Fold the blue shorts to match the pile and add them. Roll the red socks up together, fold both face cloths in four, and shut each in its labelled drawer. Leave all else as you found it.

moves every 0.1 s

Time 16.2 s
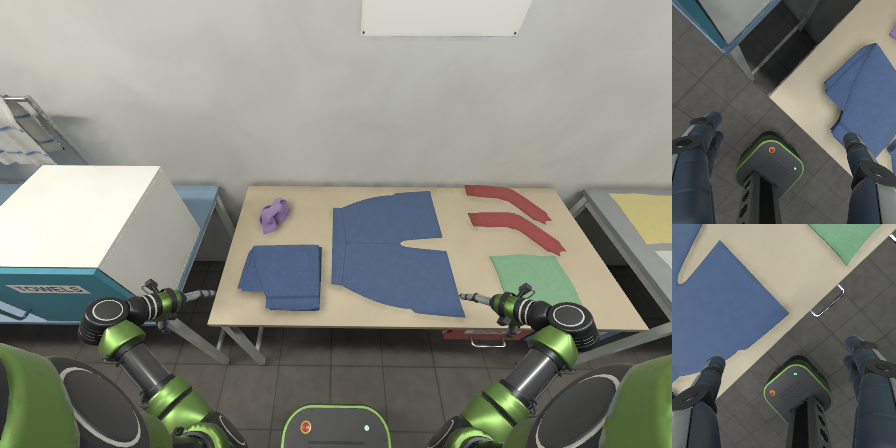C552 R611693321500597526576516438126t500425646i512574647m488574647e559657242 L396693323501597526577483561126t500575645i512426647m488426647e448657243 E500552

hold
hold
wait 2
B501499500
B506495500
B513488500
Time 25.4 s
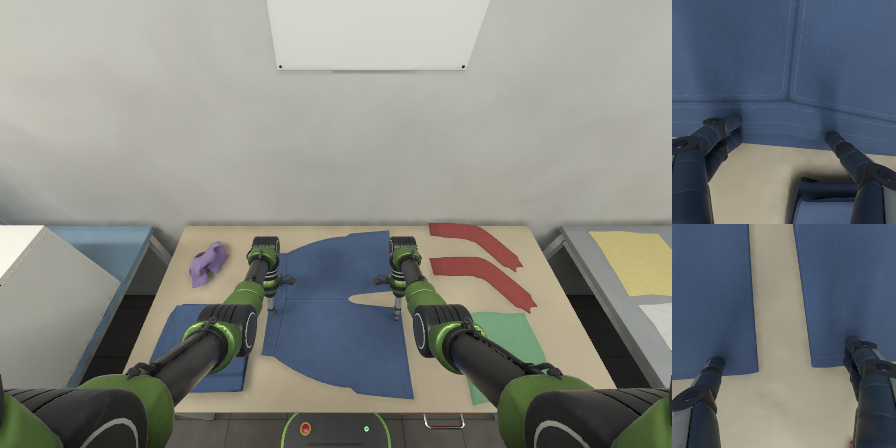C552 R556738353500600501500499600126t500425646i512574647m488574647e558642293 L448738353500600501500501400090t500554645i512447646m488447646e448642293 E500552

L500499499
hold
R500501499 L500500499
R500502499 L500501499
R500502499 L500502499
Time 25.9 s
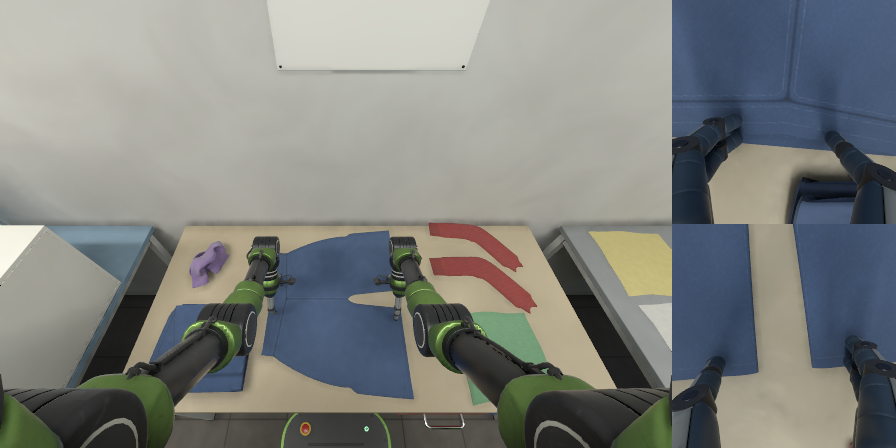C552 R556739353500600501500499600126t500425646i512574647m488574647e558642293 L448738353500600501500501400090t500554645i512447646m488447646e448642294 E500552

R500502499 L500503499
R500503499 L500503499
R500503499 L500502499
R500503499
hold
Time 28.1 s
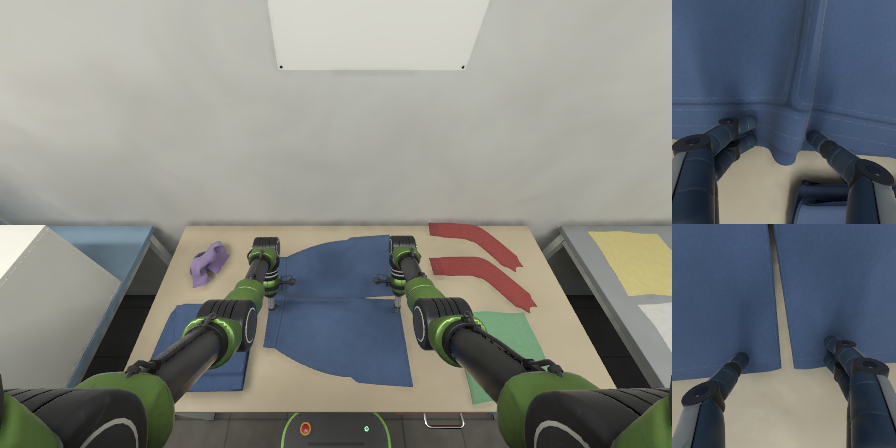C552 R556738355500600501500499600080t500454651i512551652m488551652e558640297 L448739354501600501500501400056t500535644i512462646m488462646e448641296 E500552

R501504497t500509499i500493499m500493499 Lt500518502i500487501m500487501
R501503497t500499498i500500498m500500498 Lt500516501i500488500m500488500
Rt500492497i500505497m500505497 Lt500512499i500491499m500491499
Ri500505497 Lt500508499i500493499m500494499
Rt500493498i500503498m500504498
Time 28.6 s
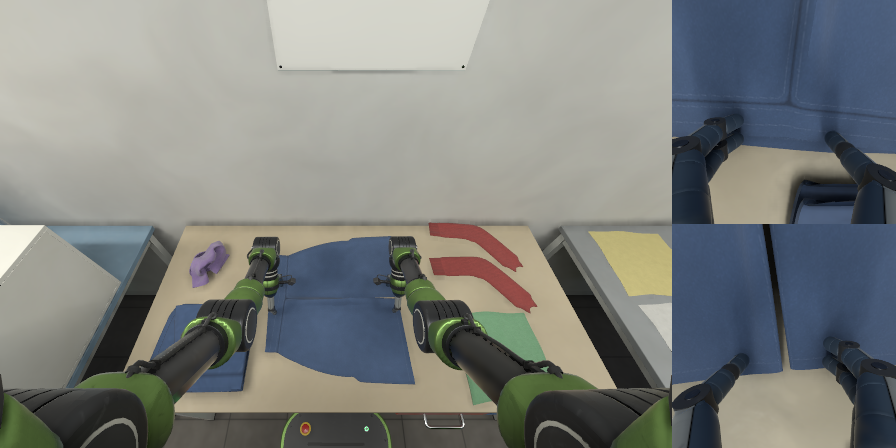C552 R556739354500600501500499600082t500452648i512551649m488551649e558641295 L448739354500600501500501400089t500554645i512449646m488448646e448641295 E500552

Rt500495499i500503499m500503499 Lt500496501i500503501m500503501
Rt500491499i500507499m500507499 L500501498t500486501i500511501m500511501
Rt500485499i500512499m500512499 Lt500476499i500518500m500518500
Rt500485499i500512499m500513499 Lt500474497i500520499m500520499
Rt500488498m500509499 Li500516498m500516498
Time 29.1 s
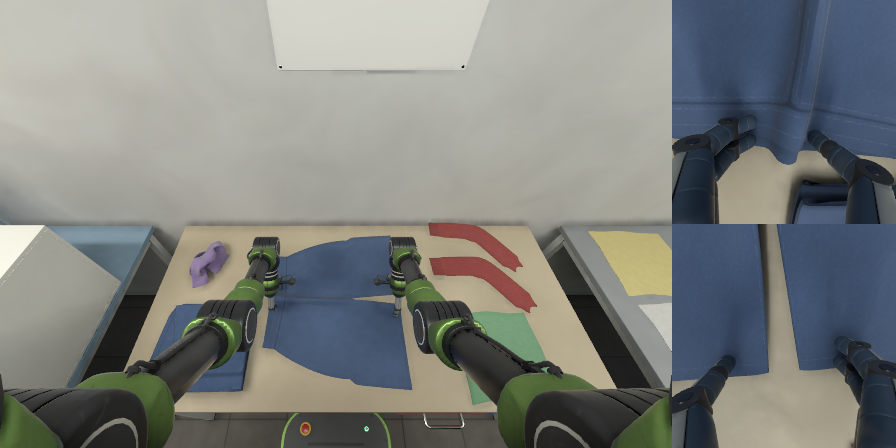C552 R556739354500600501500499600108t500437647i512563647m488562648e557641295 L448739354500600501500501400055t500534645i512463646m488462646e448641295 E500552

Rt500492498 L500502498t500489499i500513499m500512499
R500501499t500502500i500498500m500498500 Lt500497500i500506500m500506500
R500501498t500515503i500490502m500490502 Lt500509502i500495501m500495501
R500501498t500525503i500482502m500482502 L500501497t500519502i500484501m500484501
Rt500527502i500481502m500481502 Lt500521502i500482501m500481501
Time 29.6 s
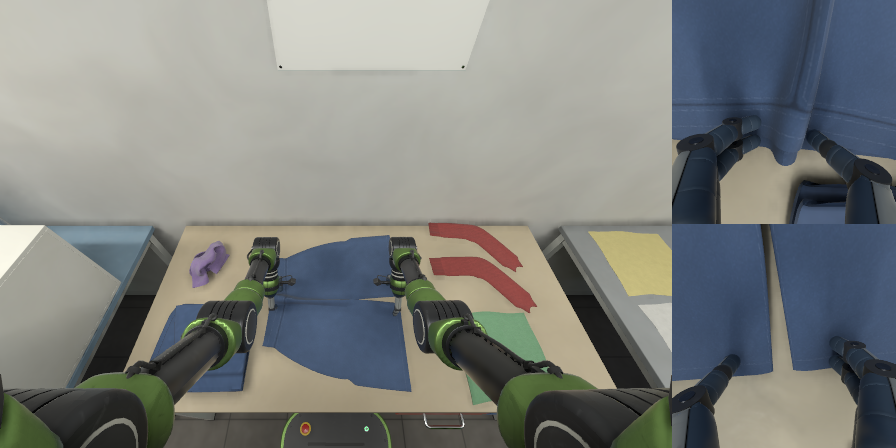C552 R556739354500600501500499600091t500447648i512554649m488554649e558641295 L448739354500600501500501400056t500537645i512464646m488464646e448641295 E500552

R500503499t500516500i500488500m500488500 Lt500518501i500483501m500483501
R500503499t500506499i500494499m500494499 Lt500513500i500487500m500487500
Rt500502498i500496498m500496498 Lt500509500i500491500
Ri500496498m500496498 Lt500506499
R500502498t500500499i500498499m500499499 Lt500496500i500503500m500503500
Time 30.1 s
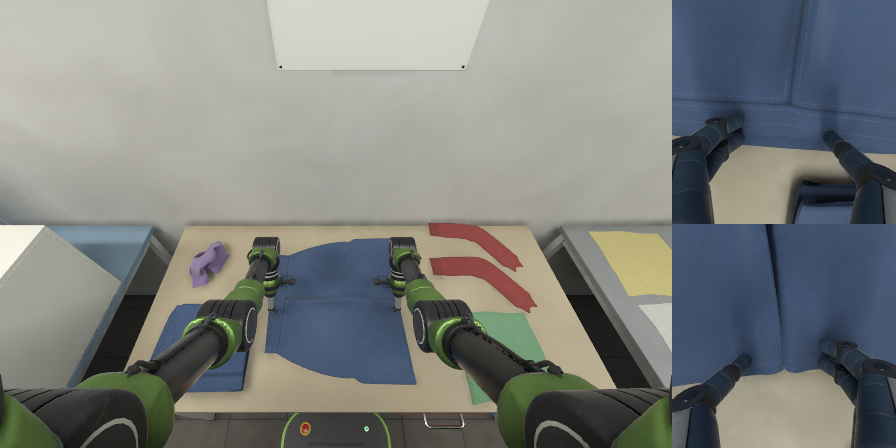C552 R556739354500600501500499600072t500456646i512545647m488545647e558641295 L448739354500600501500501400086t500552645i512449647m488449646e448641295 E500552

R500501498t500493500i500506500m500506500 Lt500481499i500515500m500514500
Rt500485500i500513500m500514500 Lt500469496i500524498m500524498
Rt500483500i500515500m500516500 Lt500467494i500527497m500527497
Rt500485499i500513499m500514499 Li500522497m500522497
Rt500489499i500509499m500509499 L500501498t500490498
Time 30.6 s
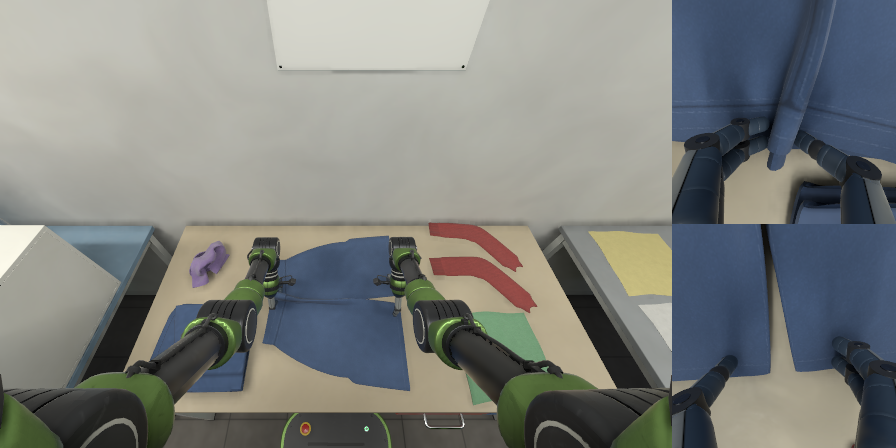C552 R556739354500600501500499600103t500440646i512560647m488560647e557641295 L448740354500600501500501400025t500518640i512476644m488476644e448641295 E500552

Rt500493499i500506499m500506499 L500501498t500499502i500506501m500506501
R500501498 Lt500503503m500501501
Rt500504501i500497501m500497501 L500501498t500504503i500500502m500499502
Rt500512502i500491502m500490502 Lt500503502
R500502499t500520502i500485502m500484502 Lt500503502
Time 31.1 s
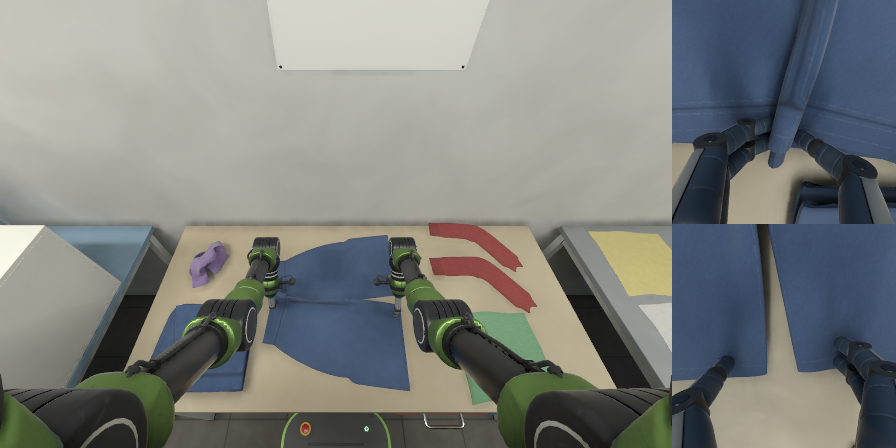C552 R556740354500600501500499600108t500436645i512562647m488562647e557641295 L448740354500600501500501400020t500519643i512481645m488481645e448641296 E500552

Rt500521502i500484502m500484502 Li500499501
Rt500514501i500489501m500489501 Lm500498501
R500503498t500507500i500493500m500493500 Lt500503501
Rt500502499i500497499m500497499 Lt500505502i500496502m500496502
R500502498t500496499i500502499m500502499 Lt500513502i500488502m500487502
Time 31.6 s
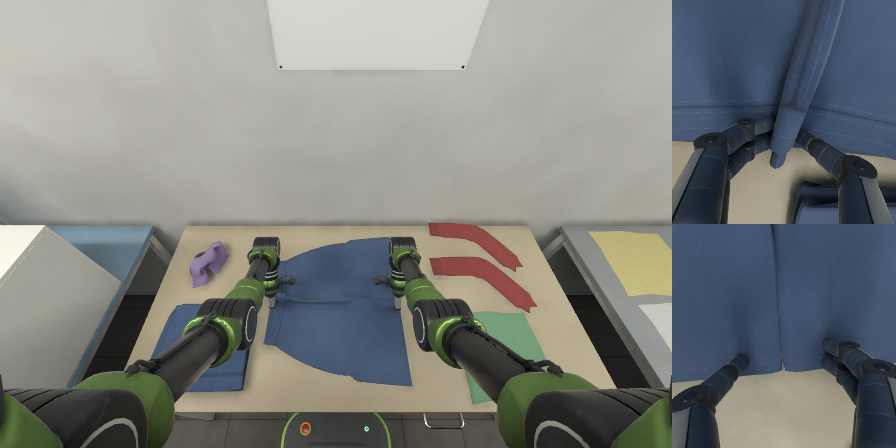C552 R556739354500600502500498600080t500452646i512549648m488549647e558640296 L448740354501600501500501400023t500520644i512481646m488480645e448640296 E500552

Rt500490499i500508499m500508499 Lt500522502i500478502m500478502
Rt500488499i500509499m500510499 Lt500523501i500477501m500477501
Rt500489499i500509499m500509499 Lt500520500i500479500m500480500
R500501498t500492499i500506499m500507499 L500503497t500515499i500483499m500485499
Rt500494500i500504500 L500502497t500510499i500487499m500489499
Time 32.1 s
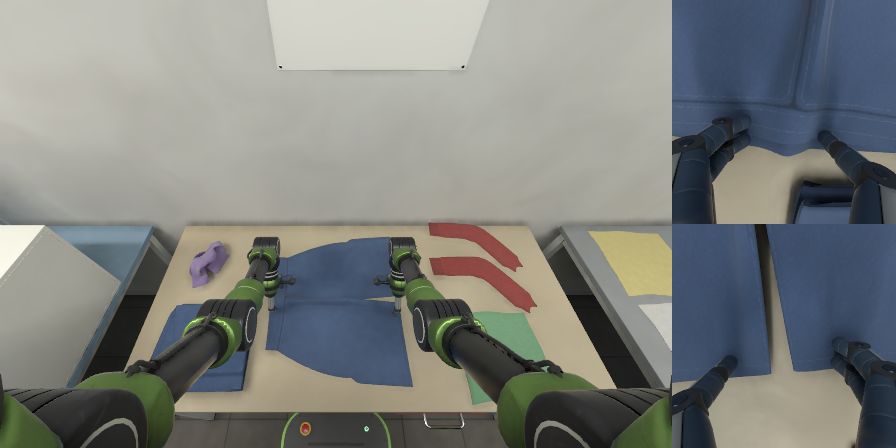C552 R556740354500600501500499600104t500439645i512560646m488560646e557641296 L448739354500600501500501400076t500547645i512455646m488454646e448641296 E500552

R500501498m500503500 Lm500492500
Rt500505501i500497501m500496501 Lt500496501i500503501m500503501
R500502498t500517502i500488502m500487502 Lt500483499i500515500m500515500
Rt500529500i500478501m500478501 Lt500471496i500524498m500524498
Rt500535498i500473500m500474500 Lt500467492i500527496m500527496
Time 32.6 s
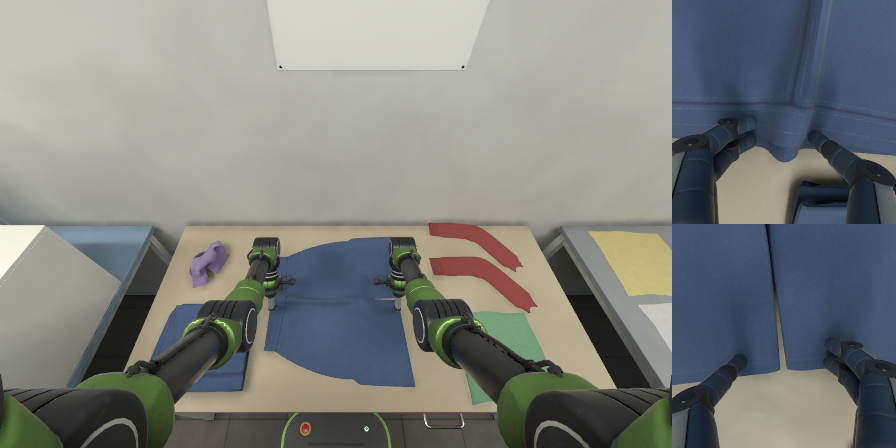C552 R556739354500600501500499600084t500450646i512552648m488551647e558641296 L448740354500600501500501400054t500535644i512463645m488463646e448641295 E500552

Rt500529495i500476498m500476498 Lt500477495i500521497m500521497
Rt500521494i500478496m500479496 L500501499t500490499i500513499m500513499
Rt500511497i500484497m500484497 L500501499t500501503i500505501m500505501
R501501496t500503500i500491499m500491499 Lt500504504i500501502m500501502
Rt500499503i500496501m500497502 Lt500504503
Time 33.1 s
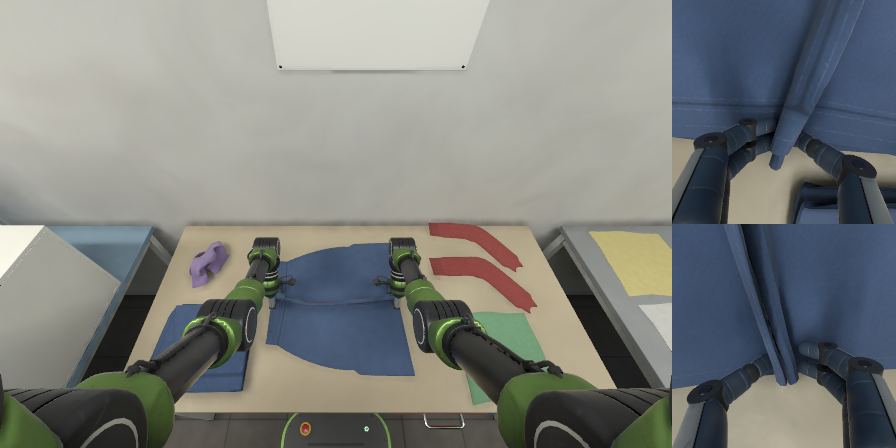C552 R556740354500600502500498600024t500481642i512524644m488522644e557641295 L448740354500600501500501400016t500517642i512484644m488483644e448641295 E500552

R500501497t500497503 L500502497t500503502i500499502m500499502
Ri500499501 Li500498502
Lt500503502m500498502
Rt500496501i500502501m500503501 Lt500504502i500496502m500496502
Rt500485502i500512502m500514502 L500502497t500511502i500488502m500489502
Rt500473502i500524502m500525502 Lt500519502i500480502m500480502
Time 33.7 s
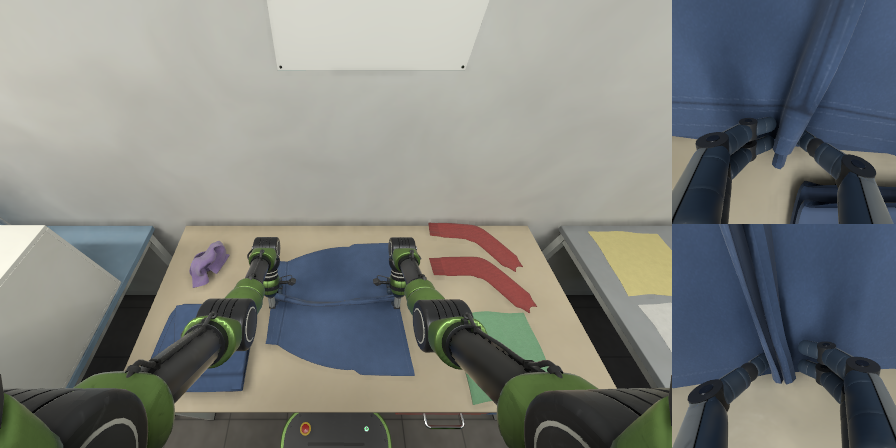C552 R556740354500600502500498600031t500476645i512525646m488524646e557641296 L448740354500600501500501400021t500520644i512482645m488481645e448640296 E500552

R500503498t500472501i500526501m500528501 Lt500520501i500479501m500479501
R500503498t500476499i500524499m500525499 Lt500518501i500481501m500481501
Rt500483498i500518498m500519498 L500502498t500514500i500485500m500485500
R500502498t500488498i500512498m500513498 Lt500511500i500488500m500489500
Rt500492499i500507499 L500502498
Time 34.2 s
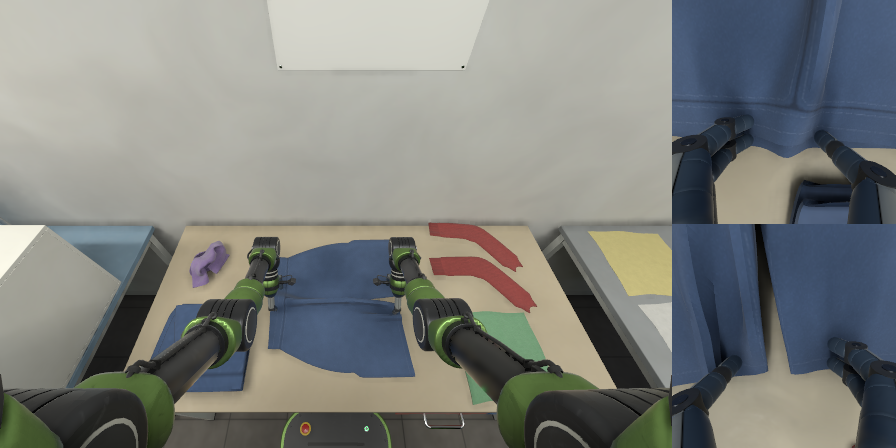C552 R556740354500600502500498600093t500445645i512555646m488555646e557640296 L448739354500600501500501400066t500542645i512459646m488459646e448641296 E500552

Rt500506501i500495501m500495501 Lt500496500i500503501m500503501
R500501498t500523501i500482502m500482502 Lt500482498i500514499m500514499
R500502498t500535498i500473500m500472500 Lt500470494i500524497m500524497
Rt500536494i500471498m500471498 Lt500469491i500526495m500526495
Rt500527493i500474496m500475496 Lt500480494i500519496m500520496
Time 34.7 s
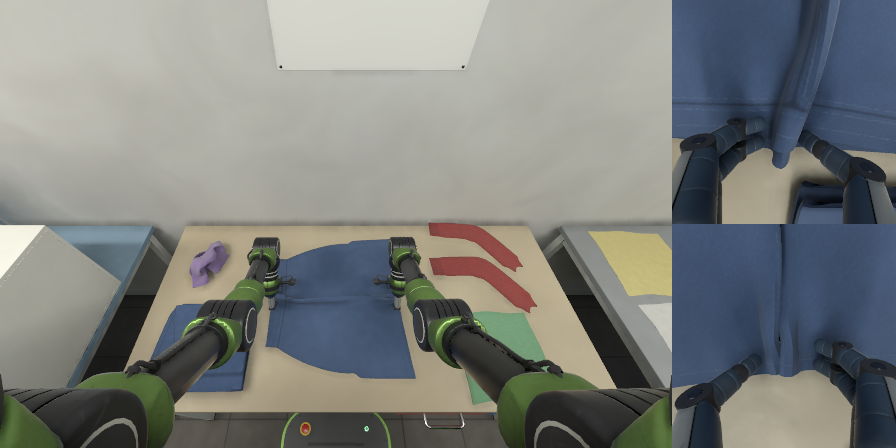C552 R556740354500600502500498600055t500467644i512540646m488539646e558641296 L448740354500600501500501400034t500523642i512472644m488472644e448641296 E500552

R501502496t500515496i500481497m500482497 Lt500493499i500510499m500510499
Rt500503502i500491500m500491500 L500500499t500502504i500502502m500502502
Rt500497504m500498502 L500500498t500505505i500499503m500499503
R500501497t500496504i500500502 L500501498t500505504i500498503m500498503
Rm500501502 L500502498
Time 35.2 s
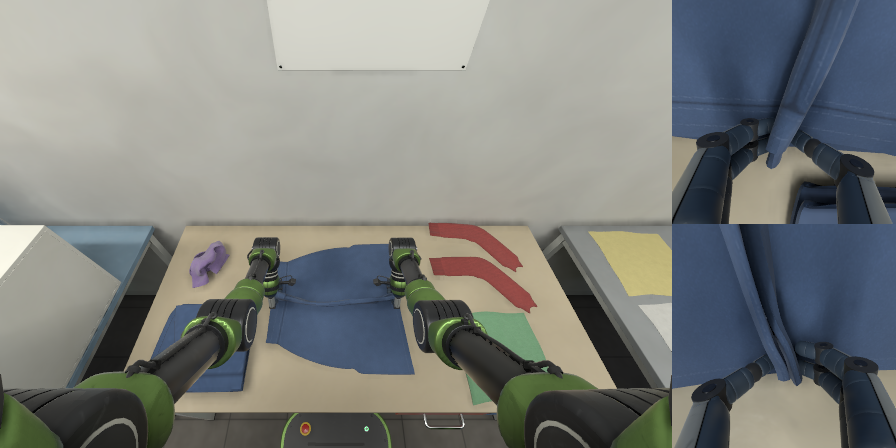C552 R556740354500600502500498600019t500484642i512520644m488519644e558641295 L448740354500600501500501400012t500514642i512485644m488485644e448640296 E500552

Rt500497502 Lt500502502
Ri500500501 Lt500502502
Rt500495501i500502501m500504501 Lt500504502i500496502m500496502
Rt500487502i500511502m500512502 L500502498t500511502i500489502m500489502
Rt500477502i500520502m500521502 Lt500518502i500482502m500482502
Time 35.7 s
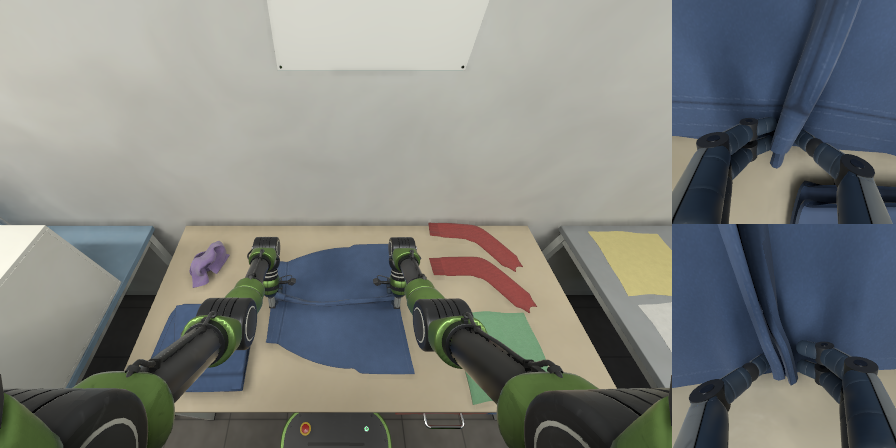C552 R556740354500600502500498600025t500479644i512522645m488521645e557640296 L448740354500600501500501400017t500518644i512484645m488484645e448640297 E500552

Rt500476501i500522501m500523501 Lt500518502i500481502m500481502
Rt500478500i500520500m500521500 Lt500516501i500483501m500484501
R500503498t500483500i500515500m500516500 L500503498t500512500i500487501m500487501
R500502498t500488500i500511500m500512500 L500502498t500510500i500490501m500490501
Lt500507500i500492501
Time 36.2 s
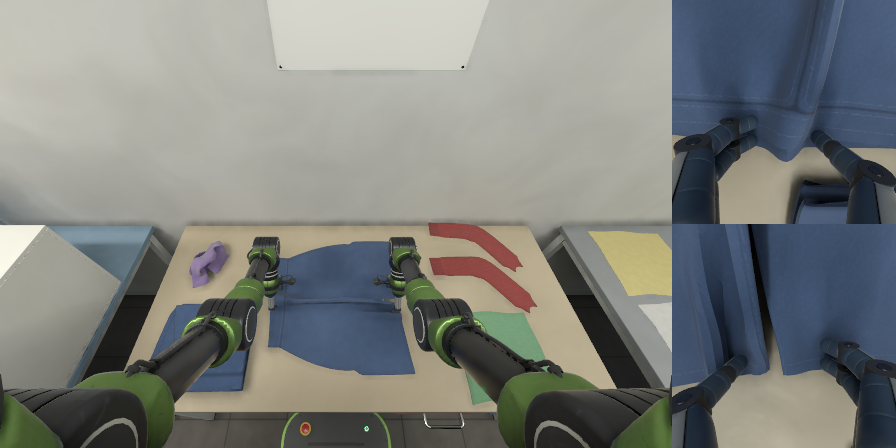C552 R556740354500600502500498600080t500450645i512548646m488548646e557640296 L448739354500600501500501400059t500539645i512463646m488463646e448640296 E500552

Rt500505500i500497500m500497500 Lt500497500i500502500m500502500
Rt500520499i500484500m500484500 Lt500484498i500512499m500512499
Rt500532495i500474498m500474498 Lt500473493i500521496m500521496
Rt500534492i500472496m500472496 Lt500470490i500524494m500524494
Rt500525493i500476495m500476495 Lt500480494i500518496m500518496
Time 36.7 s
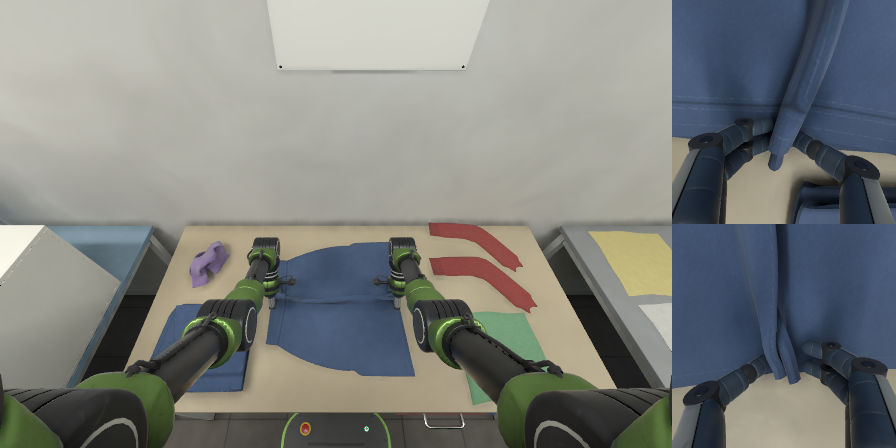C552 R556740354500600502500498600023t500483640i512524644m488523643e558641295 L448740354500600501500501400011t500511638i512484642m488483642e448641295 E500552

Rt500511498i500485498m500486498 Lt500494501i500508500m500508500
R500501497t500500503i500494501m500495501 L500499498t500504505i500500503m500501503
Rt500495505i500500503m500500503 L500500498t500505505
R500501498t500495504 L500502498t500504503i500498502m500499502
Ri500502502m500501502 Lt500503502
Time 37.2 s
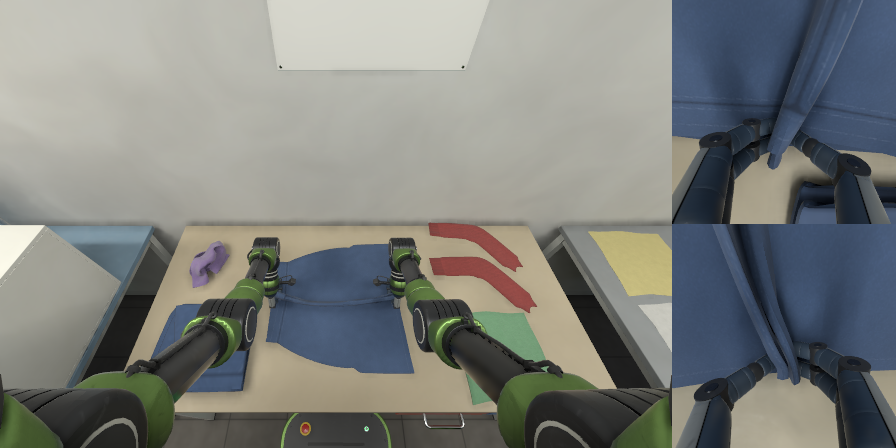C552 R556740354500600502500498600013t500485643i512515644m488515644e557641296 L448740354500600501500501400009t500513643i512487644m488487644e448640296 E500552

Rt500498502 Lt500503502i500498502m500498502
Rt500497502m500502502 L500502498t500503502i500497502
Rt500496502i500504502m500504502 Lt500504502i500496502m500496502
Rt500489502i500511502m500511502 Lt500509502i500490502m500491502
Rt500481502i500518502m500519502 Lt500515502i500485502m500485502
Rt500480502i500519502m500520502 L500502498t500516502i500484502m500484502
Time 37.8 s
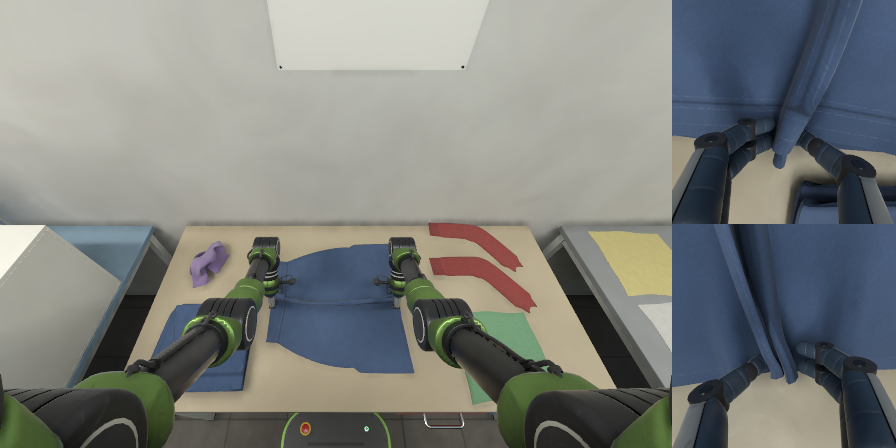C552 R556740354500600502500498600033t500474645i512524646m488525646e557640296 L448740354500600501500501400026t500522645i512479646m488479646e448640297 E500552

R500503498t500483501i500517501m500518501 Lt500514501i500486501m500485501
R500503498t500486500i500514500m500514500 Lt500512501i500488501m500488501
R500502498t500489500i500511500m500511500 L500502498t500509500i500490501m500490501
Ri500509500 Lt500507500
Rt500498501i500503501m500503501 Lt500502500i500497500m500497500
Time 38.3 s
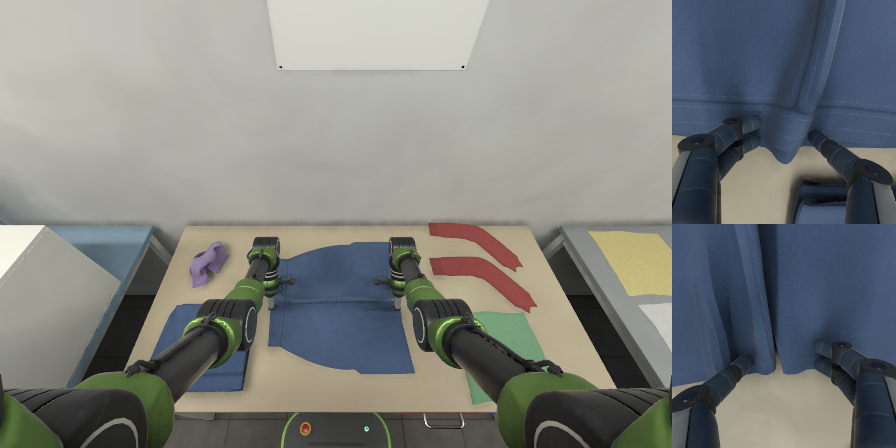C552 R556740354500600502500498600065t500458645i512540646m488541646e557641296 L448739354500600501500501400051t500535645i512467646m488467646e448641296 E500552

Rt500511499i500492500m500492500 Lt500492499i500505500m500505500
Rt500523496i500482498m500482498 Lt500482496i500512498m500513498
Rt500532491i500474495m500474495 Lt500474493i500520496m500520496
Rt500524493i500479496m500479496 Lt500479494i500517496m500518496
Rt500510498i500488498m500487498 Lt500491499i500509499m500510499
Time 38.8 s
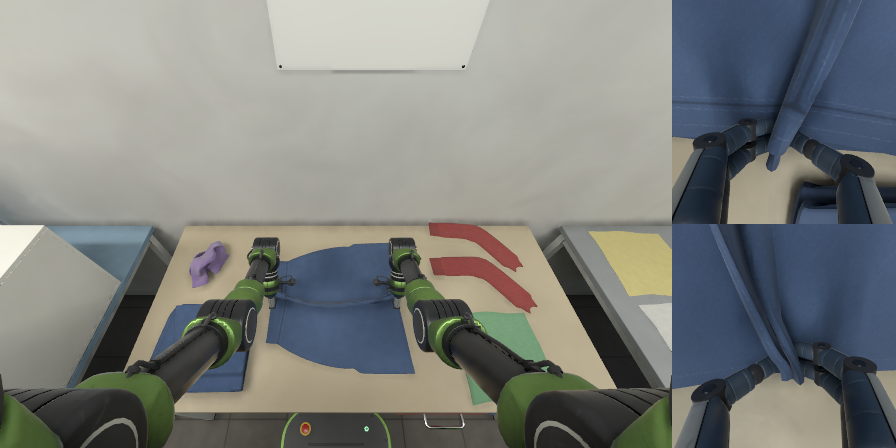C552 R556740353500600502500498600009t500490638i512516642m488517642e557641295 L448740353500600501500501400008t500510639i512485642m488485643e448641295 E500552

Rt500499503i500497501m500496501 Lt500501502i500502501m500503501
Rt500495504i500500502m500500502 Lt500504503i500500502m500500502
Rt500495504i500502502m500502502 Lt500504503i500499502m500499502
Rt500496503i500502502m500502502 Lt500504503i500498502m500498502
Rt500496502i500502502
Rt500497502i500502502m500502502
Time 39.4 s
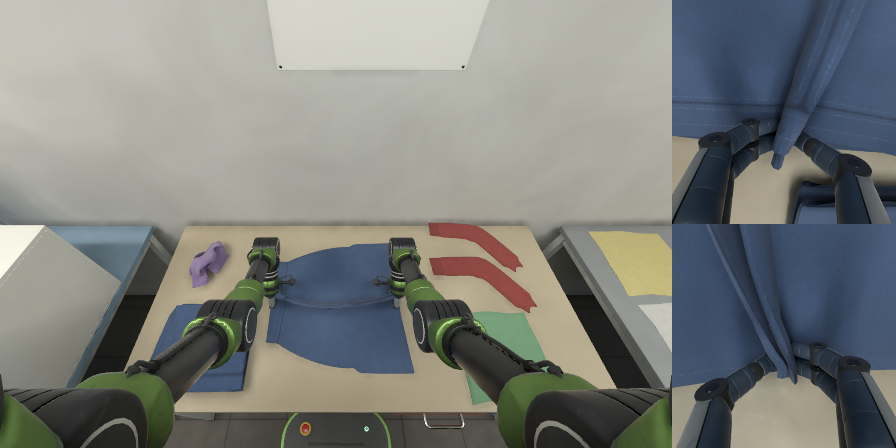C552 R556740354500600502500498600014t500484644i512515645m488516645e557641295 L448740354500600501500501400013t500515644i512485645m488485645e448641296 E500552

Lt500502501
hold
Rt500507498i500495499m500495499 Lt500493498i500505499m500505499
Rt500517492i500487495m500487495 Lt500483493i500512496m500513496
Rt500525486i500480491m500480491 Lt500475486i500520492m500520491
R500500498t500521489i500482493m500482493 L500500498t500479488i500518493m500518492
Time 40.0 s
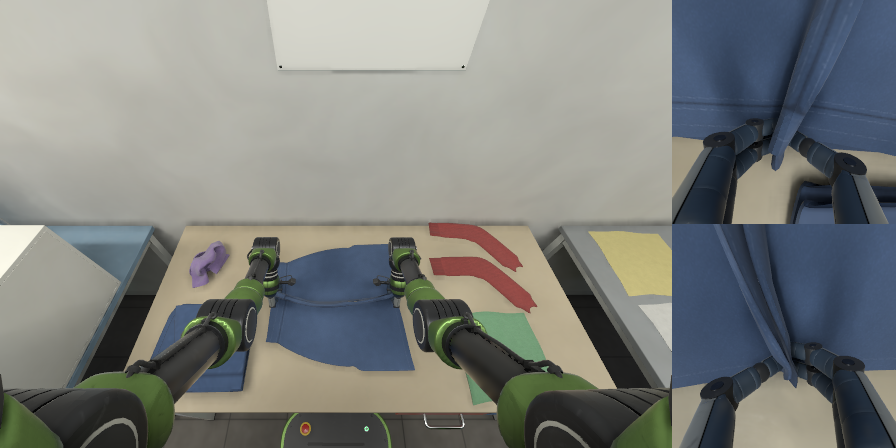C552 R556740354500600502500498600001t500493640i512510644m488511643e557641295 L448740354500600501500501400002t500509642i512490644m488490644e448641295 E500552

Rt500517491i500483493 Li500517493
hold
Rt500518490i500483492m500482492 Lt500479488
hold
hold
R501491498503500499500 L501490498504500501500
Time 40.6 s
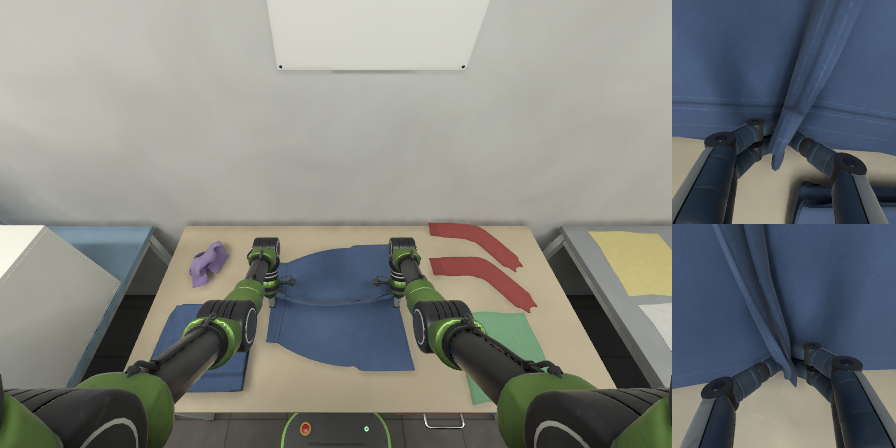C552 R556740354500600502500498600000t500493640i512509644m488511644e557641295 L448740353500600501500501400002t500509642i512490644m488490644e448641295 E500552

R501481497507500499500 L501480498509501501500
R501474497512500499500 L501473497513501501500
R500470497514500500500 L500470497515500500500i500517492
R500470498515500500500 L500470498515500500500m500518492
R500471499516500500500 L499471499516500500500
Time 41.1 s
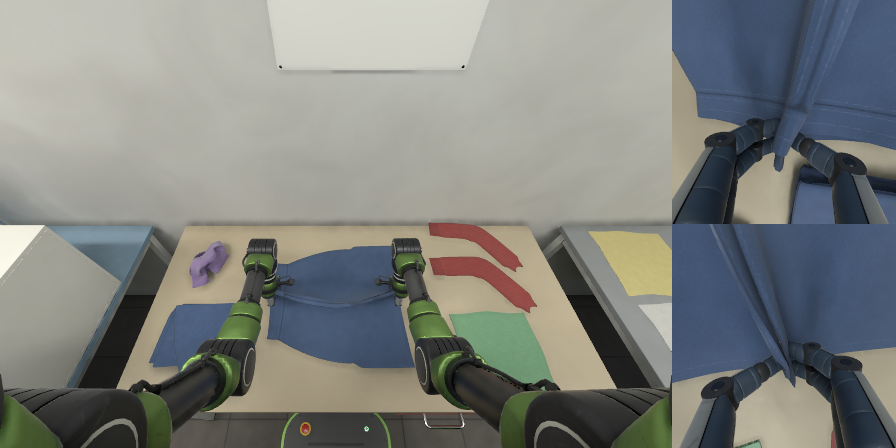C552 R556731354500599516500484599000t500493640i512509644m488511644e558650279 L448731354500599516500516401002t500509642i512490644m488490644e448650278 E500552

R500471501516500500500 L500471501516500500500
R500471501517500500500 L500471501516500500500
R500469501517500500500 L500469501517500500500
R500469500517500500500 L500469501517500500500
R500468501517500500500i500483492 L500468500517500500500
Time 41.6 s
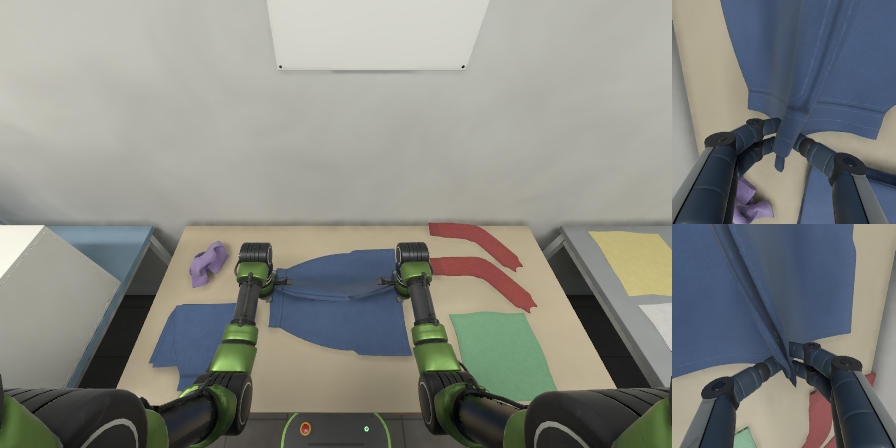C552 R556718355501592540500460592000t500493640i512509644m488511644e558655264 L449718355500592540500540408002t500509642i512490644m488490644e448655263 E500552

R500469501517500500500 L500468501517500500500
R500470502515500500500 L500470502515500500500i500518492
R500471503514500500500 L500471503514500500500
R500472503513500500500m500481492 L500472503513500500500
R500473504512500500500 L500473503512500500500
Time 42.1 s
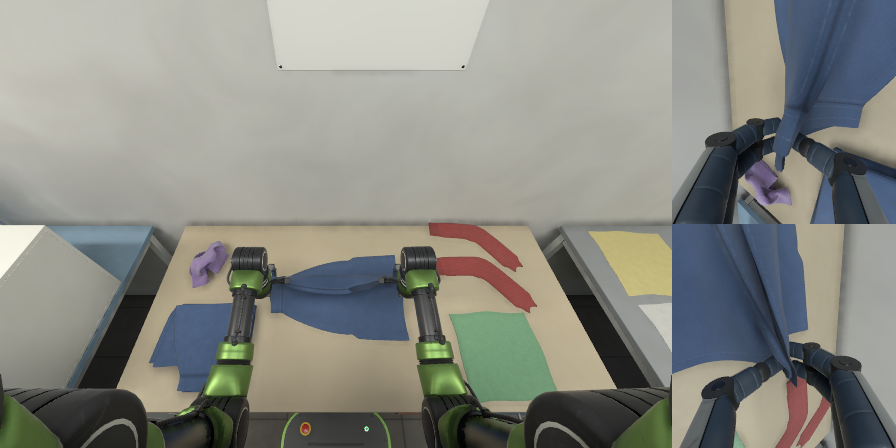C552 R556707357501583556500444583000t500493640i512509644m488511645e558656254 L449707356500583556500556417001t500509642i512490645m488490644e448656253 E500552

R500473503512500500500 L500473503512500500500
R500472503512500500500t500518490m500481491 L500473502512500500500
R500473502512500500500 L500473503512500500500
R500473503512500500500 L500473503512500500500
R500473503511500500500 L500473503511500500500t500479488
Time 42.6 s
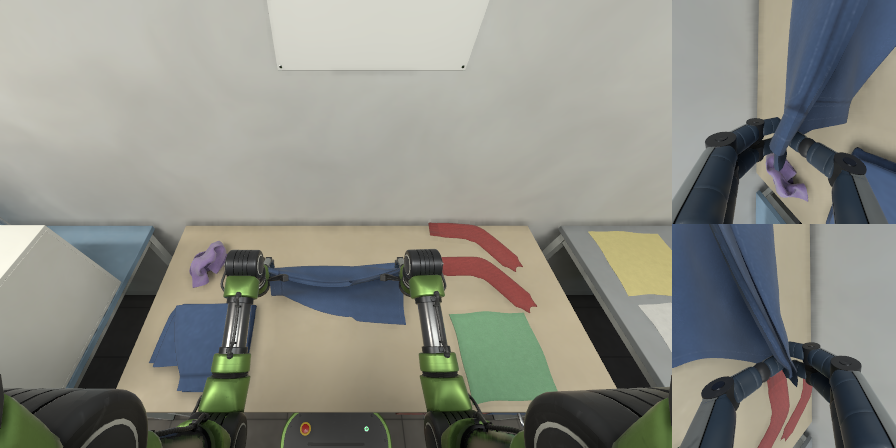C552 R556695359501572570500430572000t500493640i512509644m488511645e558657248 L449695359500572570500570428001t500508642i512490645m488491644e448657247 E500552

R500473503510500500500 L500472503510500500500
R500472504510500500500 L500472503510500500500
R501472503509500500500 L500472503509500500500
R501473503509499500500 L500473503509500500500
R501473503509499500500 L500473503509500500500
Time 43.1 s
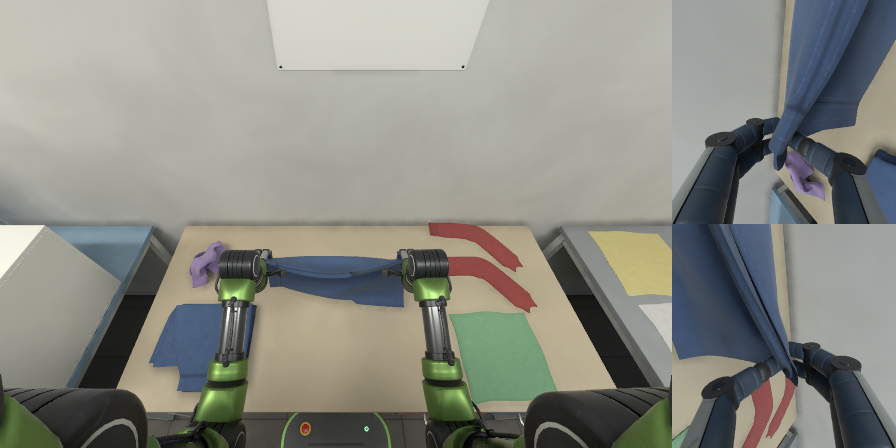C552 R556685361500562578500422562000t500493640i512509645m488511645e558657244 L449684361500562578500578438001t500508642i512490645m488491644e448657244 E500552

R500473503509500500500 L500473503509500500500
R500473503509500500500 L500474503509500500500
R500481502 L499481502
R500489501 L499489500
hold
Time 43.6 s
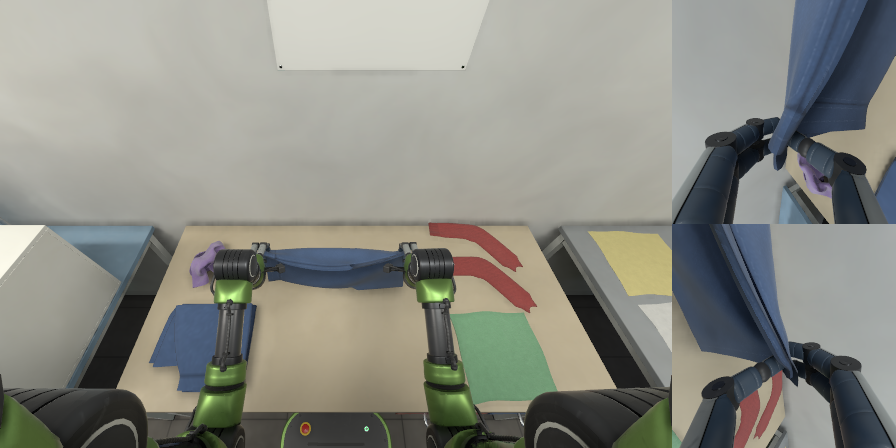C552 R556677362500555583499417555000t500493640i512509645m488511645e558657243 L449676362500555583500583445001t500508642i512490645m488491644e448657243 E500552

hold
hold
L500499499
R500499498
hold
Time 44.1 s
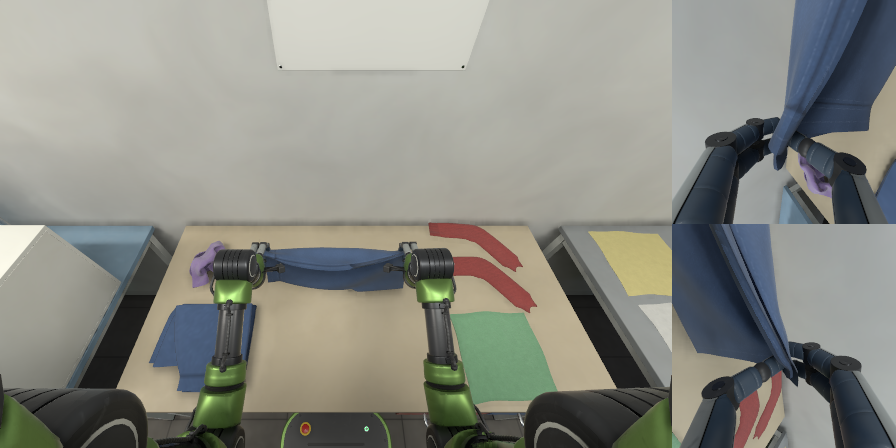C552 R556677362500555583499417555000t500494640i512509645m488511645e558657243 L449676362500555584500584445001t500508642i512490645m488491644e448657243 E500552

hold
hold
hold
hold
hold
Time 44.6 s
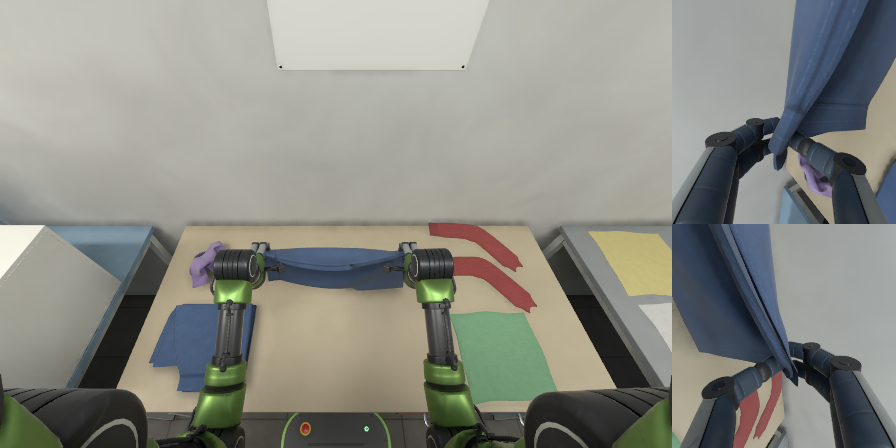C552 R556677362500555583499417555000t500494640i512509645m488511645e558657243 L449676362500555584500584445001t500508642i512490645m488491644e448657243 E500552

hold
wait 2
R508500501 L507501501
R515502503501500500500 L514502504501500500500
R521503505 L520503506
R523504505501500501500 L522504505
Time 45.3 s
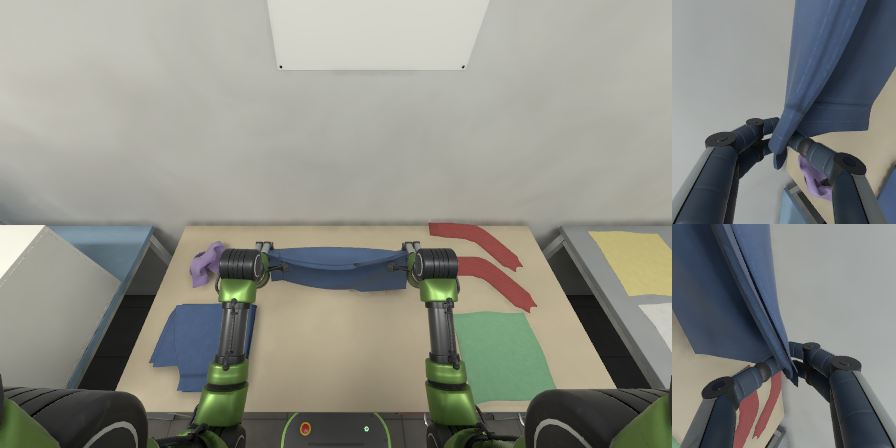C552 R559677363500555584499416555000t500494640i512509645m488511645e559657244 L451677363500555584500584445001t500508642i512490645m488491644e448657244 E500552

R523505500 L522506500
R523506494 L522507494499500500500
R522507490499500500500 L522508490
R521508487 L520508487499500500500
R515509484498501500500 L515510484498500500500
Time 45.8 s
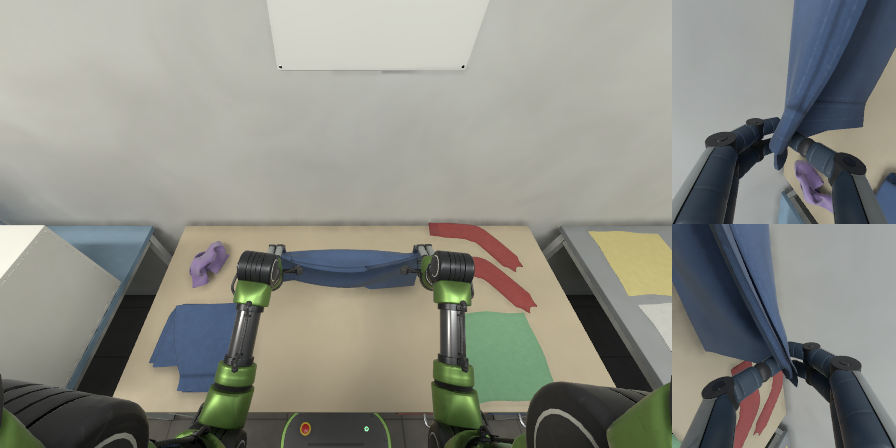C552 R567680362499555584500416555000t500494640i512509645m488511645e558657242 L460680362500555584500584445001t500508642i512490645m488491644e448657242 E500552

R509511481498501500500 L509511482
R504512479497501499500 L504512480497501500500
R502513478497500499500 L501512478497501500500
R501513478497500500500 L500512477497500500500
R501512478497500500500 L500513477497500500500
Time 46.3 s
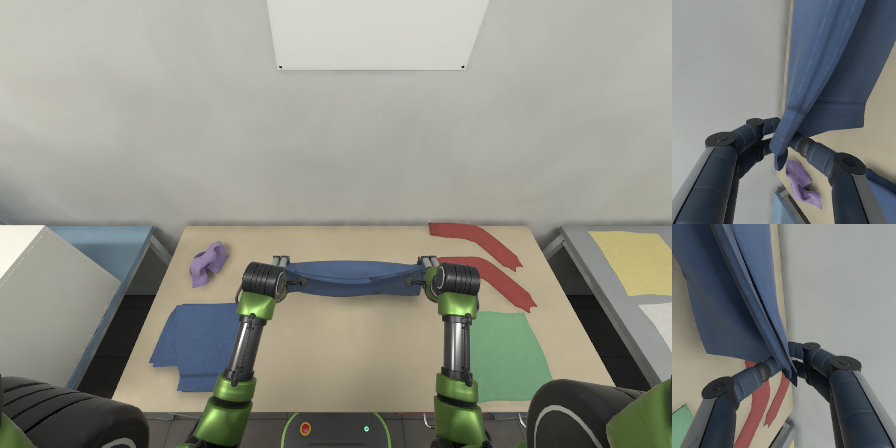C552 R571685355500558582500418558000t500494640i512509645m488511645e557657236 L463685355500558582499582442001t500508642i512490645m488491644e447657236 E500552

R501512478497500500500 L500513478497500500500
R501512478497500500500 L500513478497500500500
R500514479497500500500 L500514479497500500500
R500515480497500500500 L500515480497500500500
R500516481497500500500 L500516481497500500500
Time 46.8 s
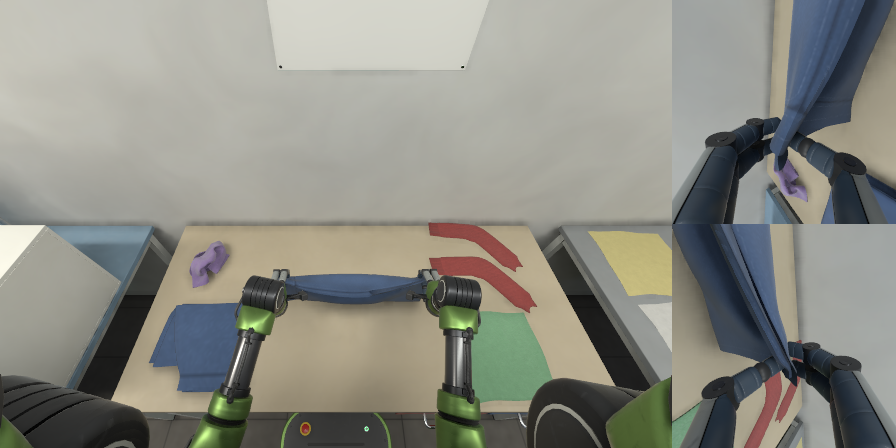C552 R571691346500562579500421562000t500493640i512509645m488511645e556656229 L463691346500562579499579438001t500508642i512490645m488491644e445656230 E500552

R500516481497500500500 L500516482497500500500
R500517481497500500500 L500517482496500500500
R500517481497500500500 L499516482
R500517481497500500500 L499517481497500500500
R500516482497500500500 L499517481497500500500
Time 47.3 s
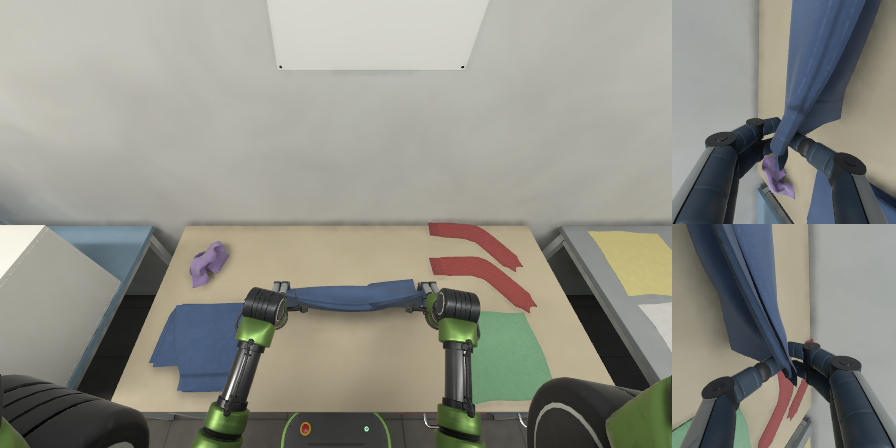C552 R571698339500565576500424565000t500493640i512509645m488511645e555655224 L463698339500565576499576435001t500508642i512490645m488491644e444655224 E500552

R500516482497500500500 L500516481497500500500
R500516482497500500500 L500516482497500500500
R500512487 L500511487
hold
R500502497499500500500
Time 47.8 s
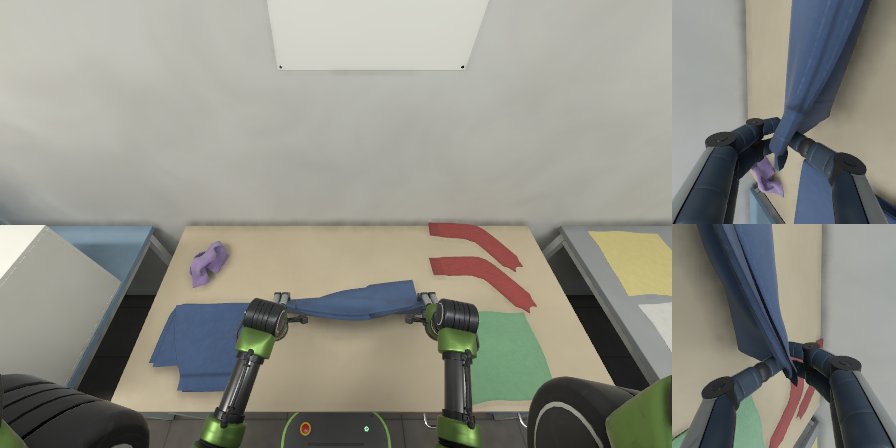C552 R571703334500567574500426567000t500493640i512509645m488511645e554654220 L463703334500567574499574433001t500508642i512490645m488491644e442654221 E500552

hold
R500499499
hold
hold
R500504493499500500500 L499505493499500500500
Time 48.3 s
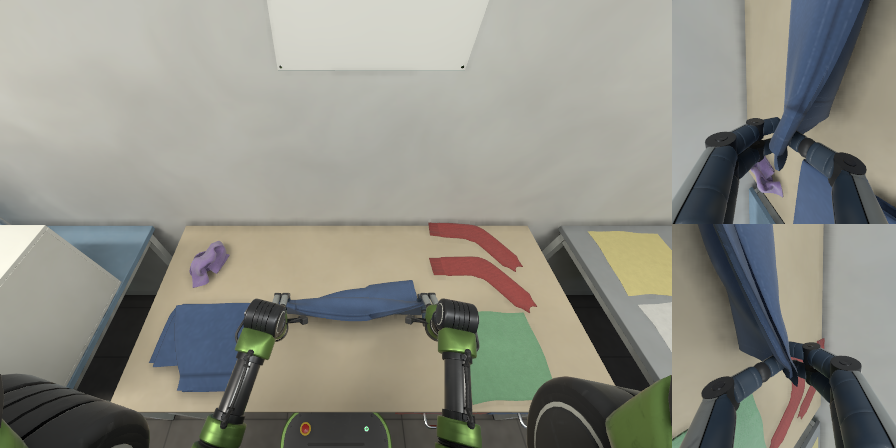C552 R571704333500568573500427568000t500493640i512509645m488511645e554654220 L463704333500568574499574432001t500508642i512490645m488492644e442654221 E500552

R500510488498500500500 L499510488498500500500
R500515484 L500515484497500500500
R500516483497500500500 L500516482497500500500
R500516482497500500500 L500517482497500500500
R500517482497500500500 L499517481497500500500
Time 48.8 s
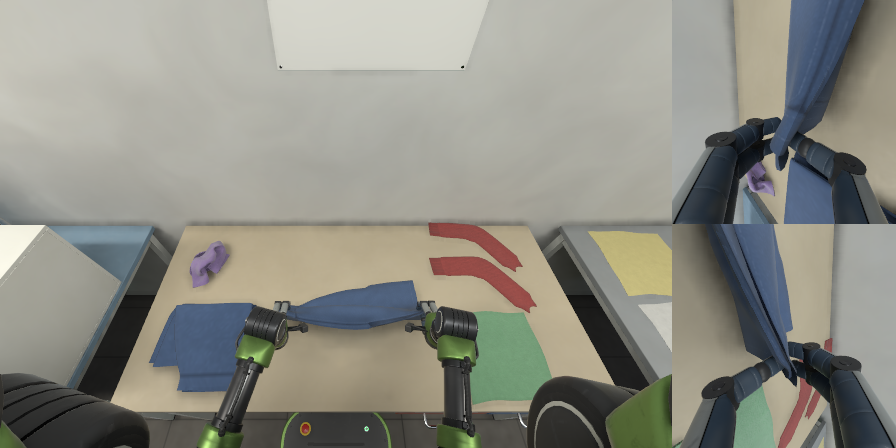C552 R571709328500570571500429570000t500493640i512509645m488511645e553653217 L463709328500570571499571430000t500508642i512490645m488492644e441653218 E500552

R500517482497500500500 L500517482496500500500
R500517482496500500500 L500517482496500500500
R500517482496500500500 L500517483496500500500
R500518482496500500500 L499517483496500500500i500519491
R500518483496500500500 L499517483496500500500
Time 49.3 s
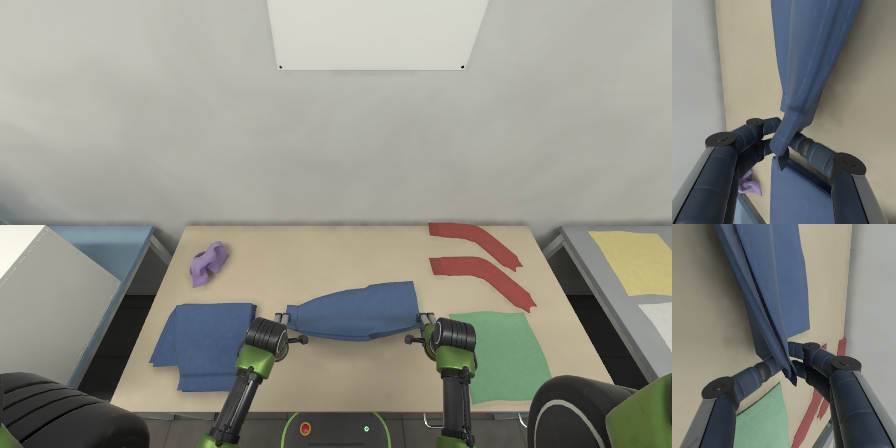C552 R571716321500574568500432574000t500493640i512509645m488511645e552652213 L463716321500574568499568426000t500508642i512490645m488492644e440652214 E500552

R500517483496500500500 L500517483496500500500
R500517483495500500500 L500518483495500500500
R500517483495500500500 L500517483495500500500
R500517483495500500500 L499518483495500500500
R500518483496500500500i500483491 L499518483496500500500
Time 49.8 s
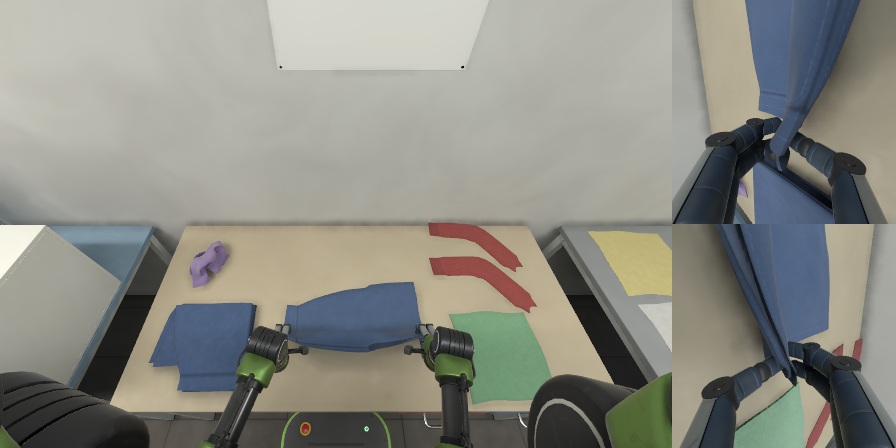C552 R571724315500578563500437578000t500493640i512509645m488511645e551651211 L463724315499578563499563422000t500508642i512490645m488492644e439652213 E500552

R500518483496500500500 L500518483496500499500
R500517484496500500500 L500517482496500499500
R500512487 L500516482496500500500
R500507492 L500515483496500500500
L500511487
